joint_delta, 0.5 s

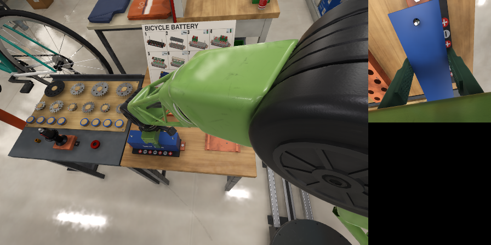R joints -11 44 90 0 46 -30, 920 162 76, 0 1 -100, -64 76 0, 56. Torso joints 560. Camera 595 225 727, 41 -25 -88, -69 -71 -12

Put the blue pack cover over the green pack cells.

R500501501500498500512
